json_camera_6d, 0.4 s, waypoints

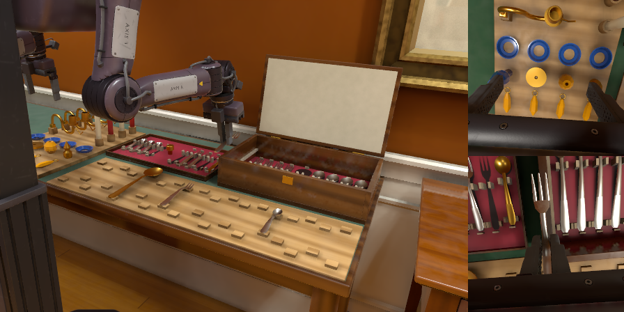R -24 -49 1138, 8 86 51, 89 17 -42, 10. L -642 -211 1276, -3 87 49, 90 24 -36, 110. Base. Camera 495, 5 -93 -36
{"right": {"position": [-0.024, -0.049, 1.138], "rotation": [0.446, -0.488, 0.750, 0.892, 0.171, -0.419], "gripper": 0.010}, "left": {"position": [-0.642, -0.211, 1.276], "rotation": [0.434, -0.432, 0.791, 0.900, 0.239, -0.364], "gripper": 0.110}, "base": [0.000, 0.000, 0.000]}

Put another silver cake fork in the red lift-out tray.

{"right": {"position": [-0.083, -0.030, 1.254], "rotation": [0.452, -0.414, 0.790, 0.892, 0.202, -0.404], "gripper": 0.009}, "left": {"position": [-0.642, -0.211, 1.277], "rotation": [0.434, -0.432, 0.791, 0.900, 0.240, -0.363], "gripper": 0.110}, "base": [0.000, 0.000, 0.000]}
